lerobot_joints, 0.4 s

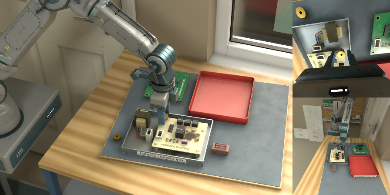R joints -44 42 -43 91 32 60 168, 592 151 54, 0 1 -100, -6 100 1, 38. Torso joints 513. Base. Camera 1000 -872 1122, -31 68 -67, 93 37 -5
{"j1.pos": -44.3, "j2.pos": 41.6, "j3.pos": -42.8, "j4.pos": 91.4, "j5.pos": 31.9, "j6.pos": 59.5, "j7.pos": 168.5, "grip.pos": 35, "t1.pos": 512.8, "forward.pos": 0.0, "left.pos": 0.0, "turn_left.pos": 0.0}

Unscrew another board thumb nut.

{"j1.pos": -44.2, "j2.pos": 41.6, "j3.pos": -42.8, "j4.pos": 91.4, "j5.pos": 31.9, "j6.pos": 59.6, "j7.pos": 168.4, "grip.pos": 16, "t1.pos": 512.8, "forward.pos": 0.0, "left.pos": 0.0, "turn_left.pos": 0.0}
